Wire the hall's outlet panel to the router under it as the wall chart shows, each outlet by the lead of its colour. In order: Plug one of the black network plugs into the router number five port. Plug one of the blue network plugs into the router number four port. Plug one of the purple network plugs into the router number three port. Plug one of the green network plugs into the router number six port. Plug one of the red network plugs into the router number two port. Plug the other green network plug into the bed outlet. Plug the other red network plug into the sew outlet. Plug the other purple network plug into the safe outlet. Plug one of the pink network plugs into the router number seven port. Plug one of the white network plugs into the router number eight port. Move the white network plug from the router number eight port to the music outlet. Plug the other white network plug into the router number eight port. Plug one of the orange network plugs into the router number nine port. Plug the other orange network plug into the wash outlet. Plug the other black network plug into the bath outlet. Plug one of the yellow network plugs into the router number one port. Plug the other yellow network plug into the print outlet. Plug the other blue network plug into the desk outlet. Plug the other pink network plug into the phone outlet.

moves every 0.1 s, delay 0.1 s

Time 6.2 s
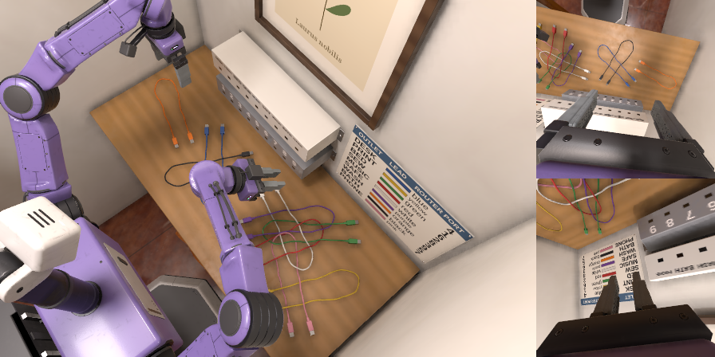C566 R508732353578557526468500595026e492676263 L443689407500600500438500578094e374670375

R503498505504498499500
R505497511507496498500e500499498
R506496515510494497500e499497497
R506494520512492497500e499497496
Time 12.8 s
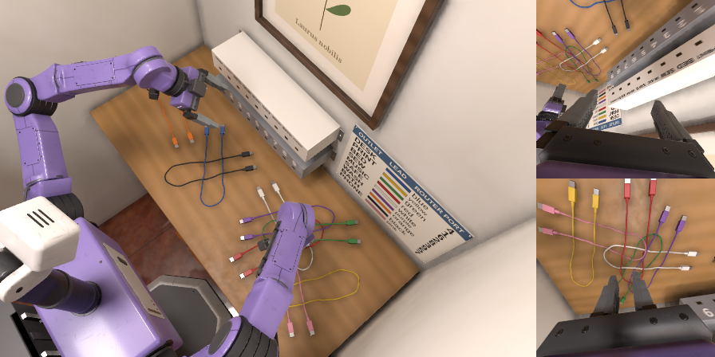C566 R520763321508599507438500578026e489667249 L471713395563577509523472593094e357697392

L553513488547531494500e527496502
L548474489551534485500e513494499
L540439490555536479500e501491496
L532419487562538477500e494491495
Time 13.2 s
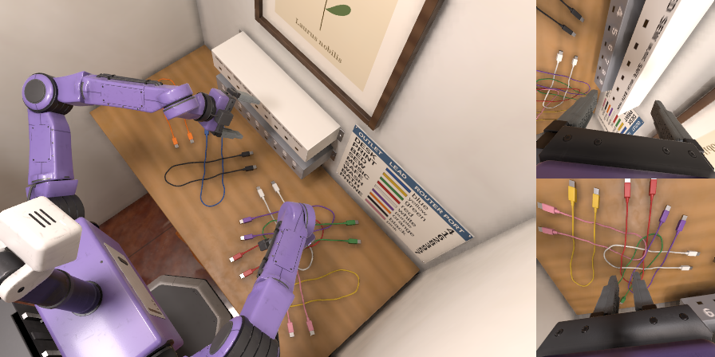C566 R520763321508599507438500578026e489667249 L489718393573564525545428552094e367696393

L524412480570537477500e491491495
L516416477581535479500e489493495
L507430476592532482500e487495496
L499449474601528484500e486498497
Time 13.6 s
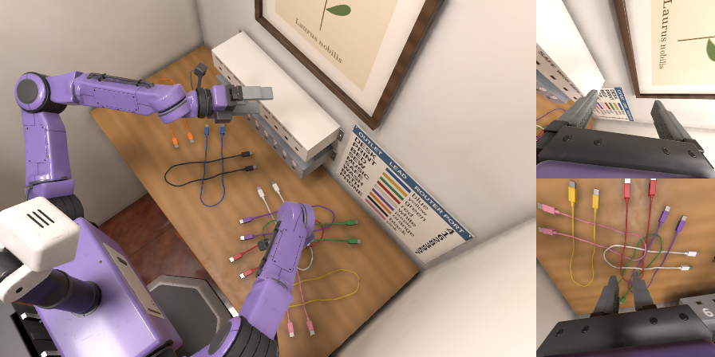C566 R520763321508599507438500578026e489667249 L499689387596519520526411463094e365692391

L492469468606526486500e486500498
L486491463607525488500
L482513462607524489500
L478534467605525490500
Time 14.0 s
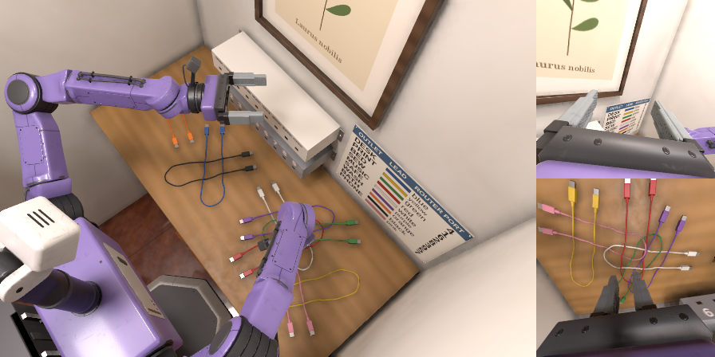C566 R520763321508599507438500578026e489667249 L498676376599492490491509401094e360691390

L475552475601527492500
L471564488596529496500
L467572502591531499500
L463574515584532502500
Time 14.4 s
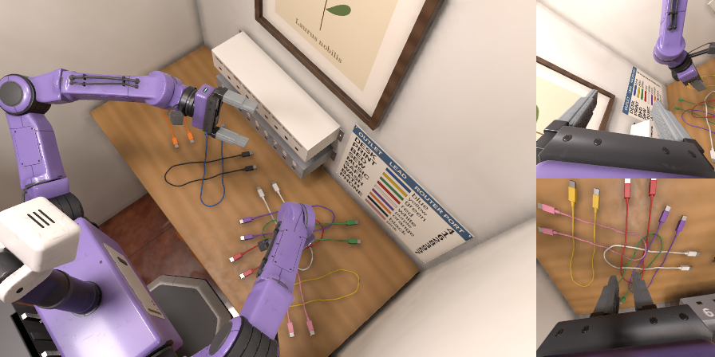C566 R520763321508599507438500578026e489667249 L489691366591514460478596483094e356691389

L461572526576532505500
L460566534568531508500
L460557540559530511500
L462548541551527513500
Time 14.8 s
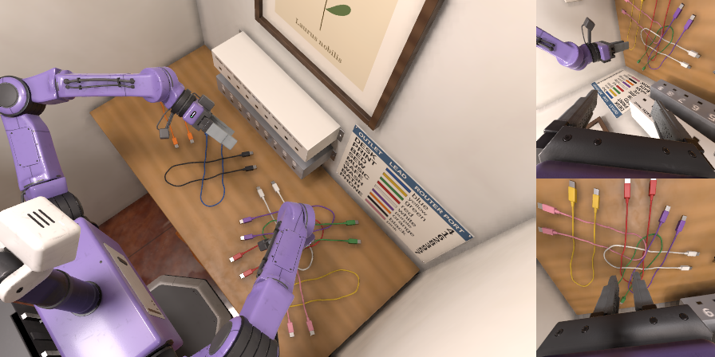C566 R520763321508599507438500578026e489667249 L476716374574556463489565575094e352692388

L465538540542523513500
L470529535534520512500
L476520529526515510500
L483513521518511508500
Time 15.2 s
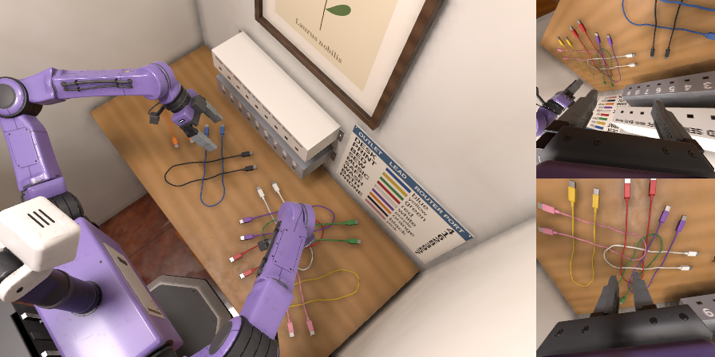C566 R520763321508599507438500578026e489667249 L464731387557580481511516598094e350693388

L490507513510506505500
L495503506
hold
hold
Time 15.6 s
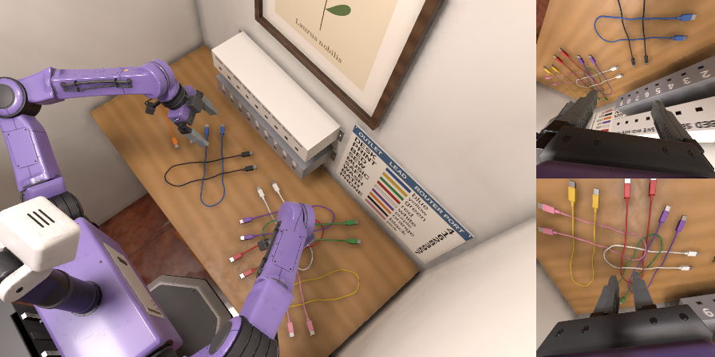C566 R520763321508599507438500578026e489667249 L460735393549586489520501598094e350693388

hold
L500502501501497500500
L499506504501494500494
L498511508500488500500e496509503
L497515512500483500495e495513504
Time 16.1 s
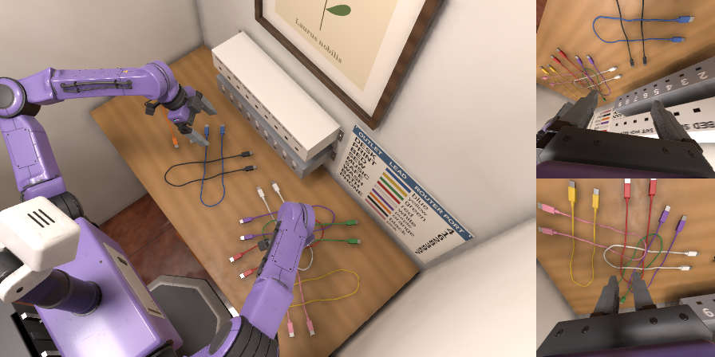C566 R520763321508599507438500578026e489667249 L459735394549587492517500599088e349693388

L496519514500480500500e496515505
L496521516500478500496e495514504
L495522516500477500500e497510503
L495521516500477500495e498505501
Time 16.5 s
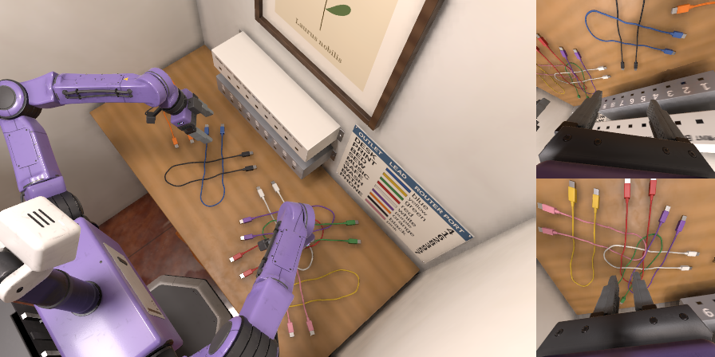C566 R520763321508599507438500578026e489667249 L458742399550587503494500600079e347697389

L495521515500477500500
L495521516501477500495
L494521516501477500500
L494521516501477500496
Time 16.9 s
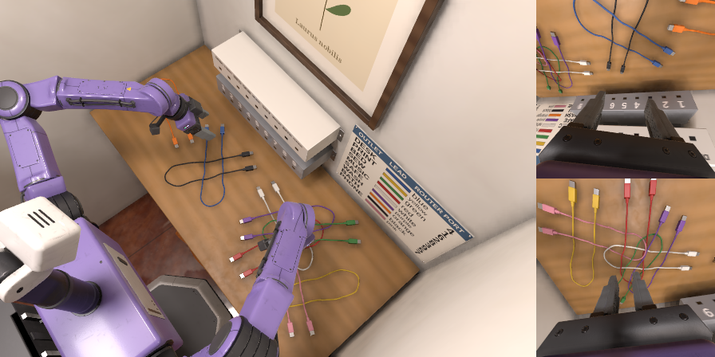C566 R520763321508599507438500578026e489667249 L457749404547587516466500594069e347698389

L494521515500477500500e509492500
L494521515500477500495e511492501
L494521515500477500500e514492501
L493522515500477501495e516491501
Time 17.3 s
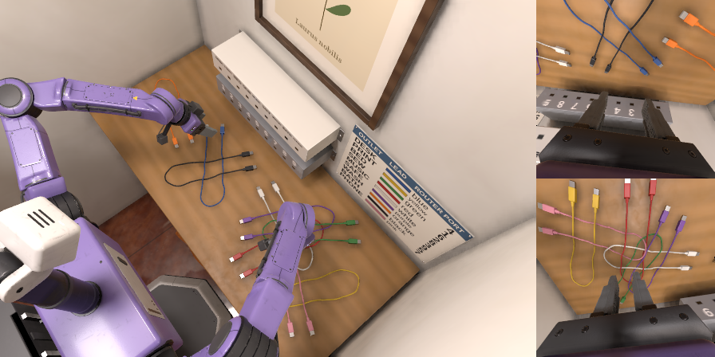C566 R520763321508599507438500578026e489667249 L455757410541587529441500581060e350695389

L493521515500477500500
L493521515500477500496
L493521515501477500500
L493521515501477500495
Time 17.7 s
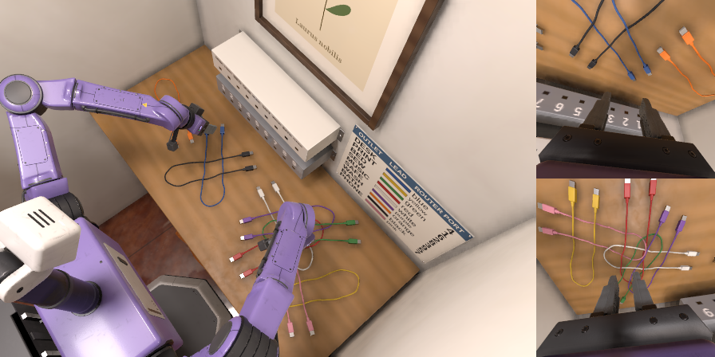C566 R520763321508599507438500578026e489667249 L452765415530587539421500561051e356692389

L493521514500477500500
L493521514500477500495e526495501
L493521514500477500500e527497502
L493521514500477500496e528499502
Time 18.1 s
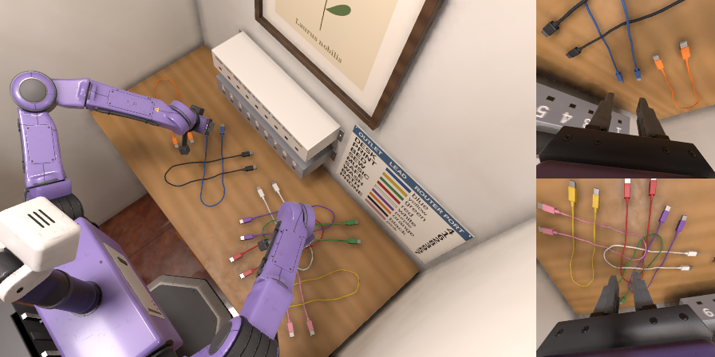C566 R520763321508599507438500578026e489667249 L450772421518587546407500536041e365689389

L493521513500477500500e528499501
L493522512500478500497e528502501
L494524510500481500500e526505501
L495526508501486500500e523508502
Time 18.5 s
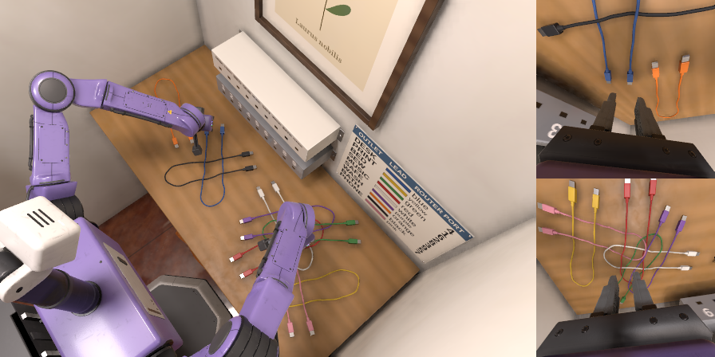C566 R520763321508599507438500578026e489667249 L448780426504587549400500508034e375688390

L497524505500491500500e517509503
L498519502
L499511501
hold
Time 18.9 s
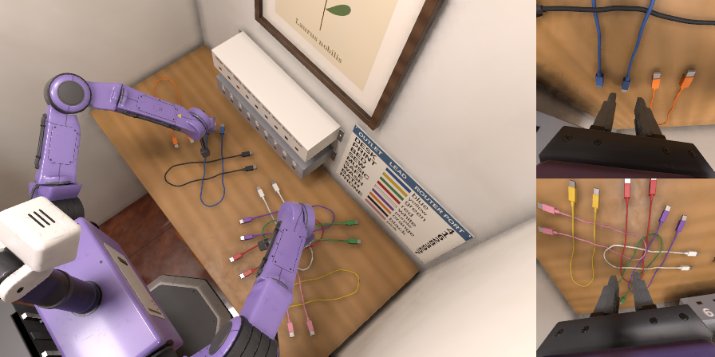C566 R520763321508599507438500578026e489667249 L446789428497587549400500495034e381691390

L500501500
hold
hold
L501505502501500500500
L501511504
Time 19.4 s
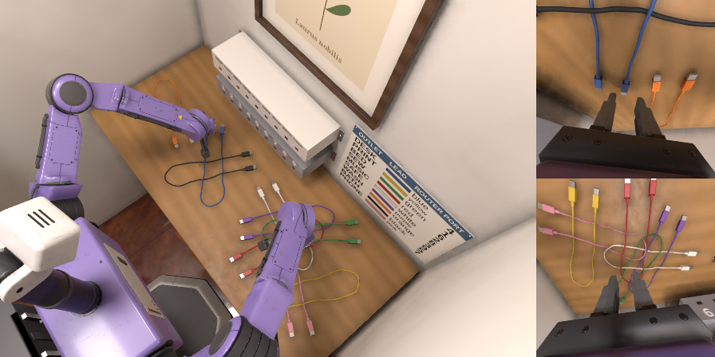C566 R520763321508599507438500578026e489667249 L446790428497587549400500495034e382692391

L501519507
L501525508
L501525506
L501520503e508512504
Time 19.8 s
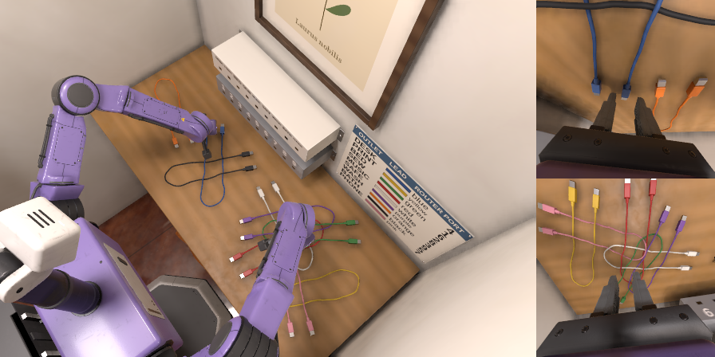C566 R520763321508599507438500578026e489667249 L447796430497587550400500494034e385694391

L500513500e504509503
L500507499
L500504500
L500504500500500500500
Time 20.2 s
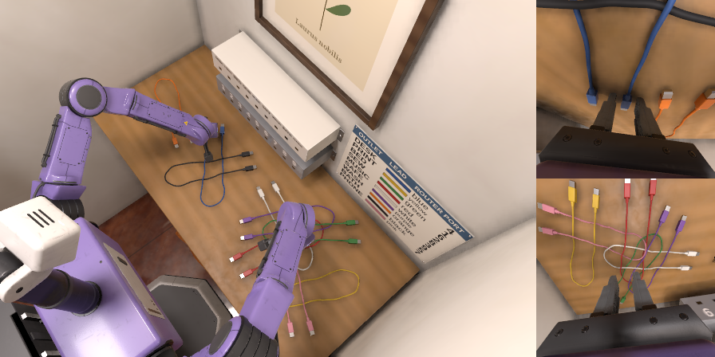C566 R520763321508599507438500578026e489667249 L447801431497586550400500494034e387698392

hold
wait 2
L500503499
L500502499
hold
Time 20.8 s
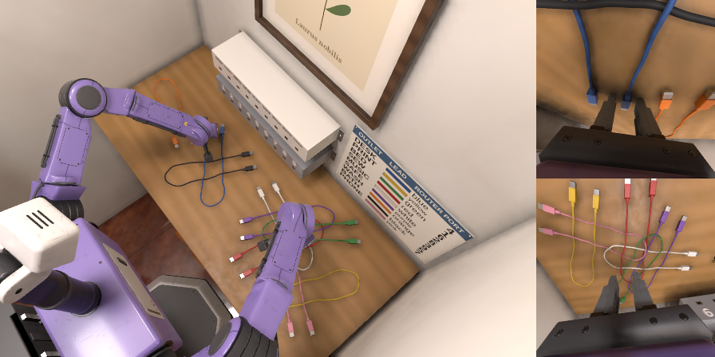C566 R520763321508599507438500578026e489667249 L447801431497586551400500494034e387698392

L500501498
hold
L500501498499500500466
hold
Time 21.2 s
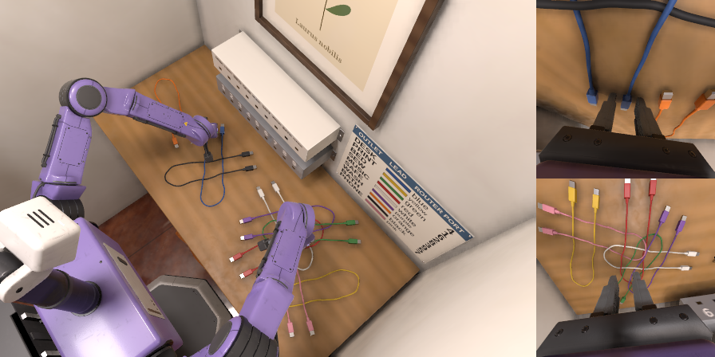C566 R520763321508599507438500578026e489667249 L447801431497586551400500494033e387697392

hold
L499501500500500501500
hold
hold
hold
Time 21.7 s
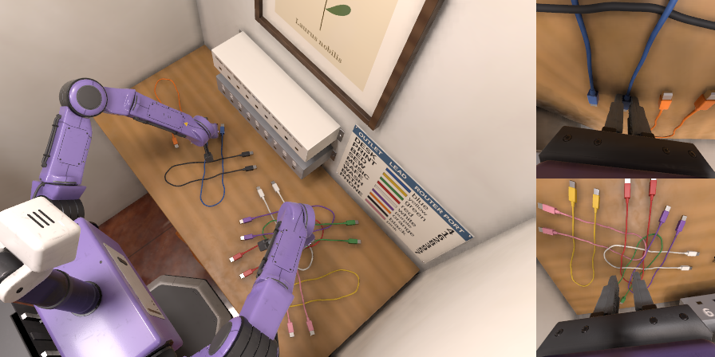C566 R520763321508599507438500578026e489667249 L447801430497586551400500495014e388697392

L499500500
L499497500
L499492500
L500486500
L500481500
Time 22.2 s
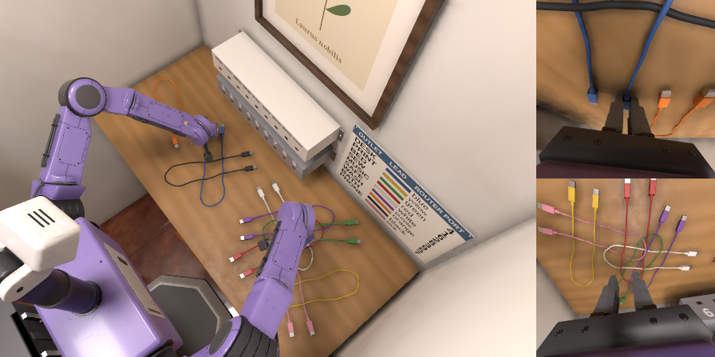C566 R520763321508599507438500578026e489667249 L447800431497586550400500494014e387697392

L500478500e490491498
L500480500
L500485500
L500492500
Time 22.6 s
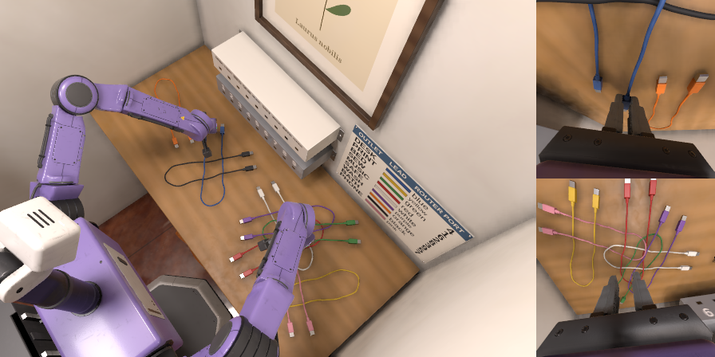C566 R520763321508599507438500578026e489667249 L447792430497586550400500494014e384694391

hold
hold
hold
hold
Le504496497
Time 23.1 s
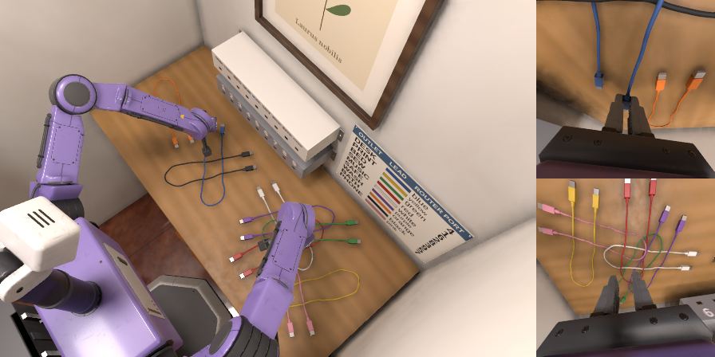C566 R520763321508599507438500578026e489667249 L447791430497586550400500494014e383693391

Le513487491
Le521479484
Le527476479
Le529478477
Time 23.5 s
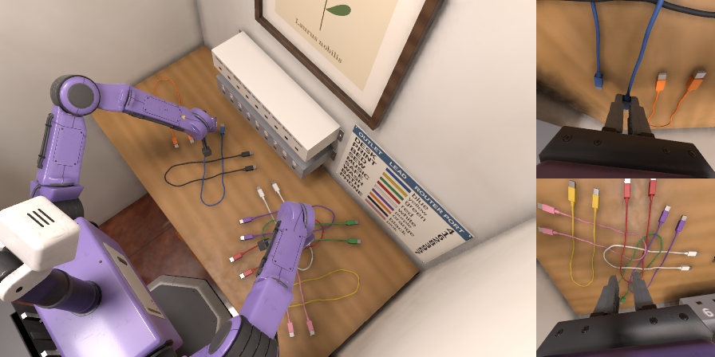C566 R520763321508599507438500578026e489667249 L447791431497586550400500495014e387689388

Le527481478
hold
L500499501
hold
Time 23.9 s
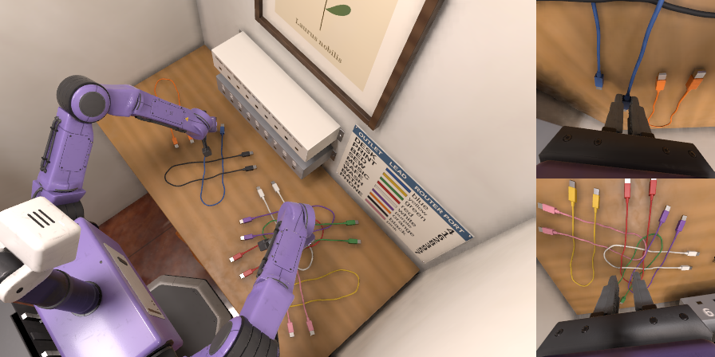C566 R520763321508599507438500578026e489667249 L447791430497586550400500495014e396682381

hold
hold
hold
L494500496500497500500
L488500493500494500500
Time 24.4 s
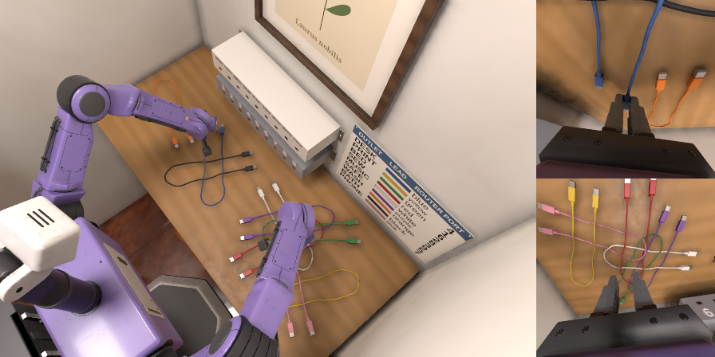C566 R520763321508599507438500578026e489667249 L447791431497586550400500494014e396682381

L477499487500488500500
L468499482500483500500
L461499478500479500500
L458500475500477500500e498486487
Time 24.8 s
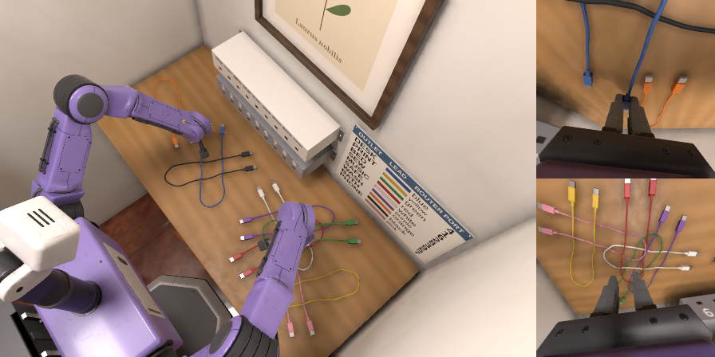C566 R520763321508599507438500578026e489667249 L440791427491586550402500482014e396679378

L456500474500477500500e496487488
L456500474500476500500e495487489
L456500474500476501500e496488489
L456500473499476501500
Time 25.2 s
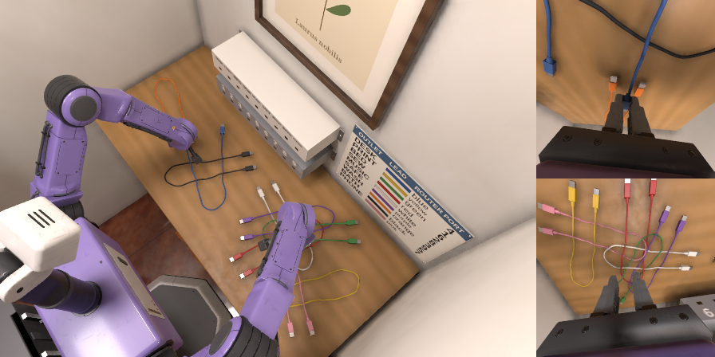C566 R520763321508599507438500578026e489667249 L425791418479586546410501456014e395674373

L456500473499477501500
L457500473500477500500e506487481
L458501473500477500500e516488476
L461503475500478500500e522491474
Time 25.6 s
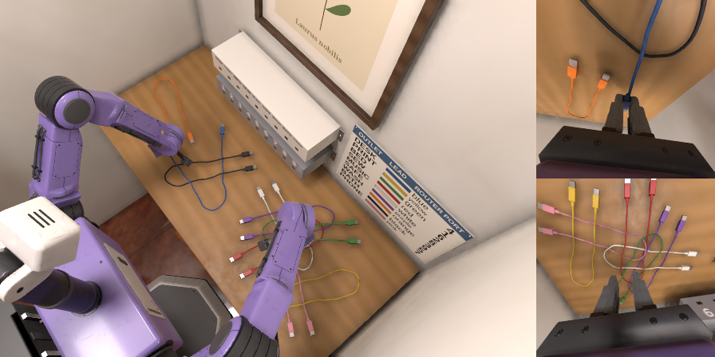C566 R520763321508599507438500578026e489667249 L410791409466587537426500433014e394669369

L469509480500482500500e526500481
L478516486500488500500e529508489
L488522493500493501500e532515495
L495523497e532518496
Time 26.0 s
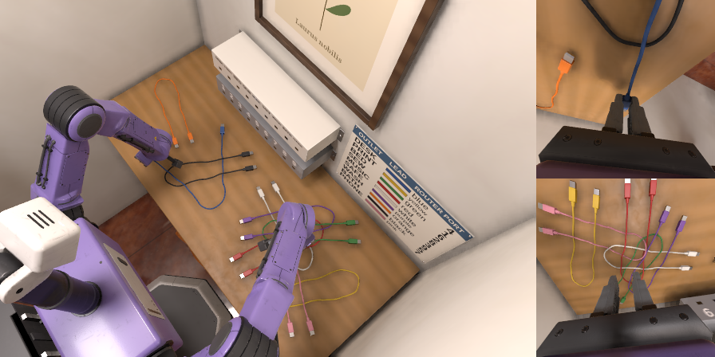C566 R520763321508599507438500578026e489667249 L398794402459586529443501418014e403668361

L499517499e525515496
L501510500e517509495
L500504500e511504495
Le507502495
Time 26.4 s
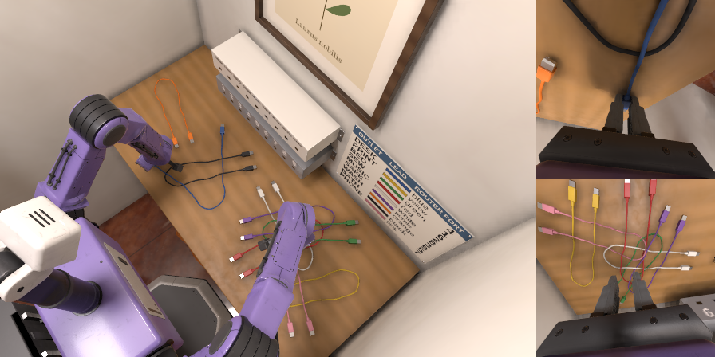C566 R520763321508599507438500578026e489667249 L397800401457586528445500416014e412674360

hold
hold
hold
hold
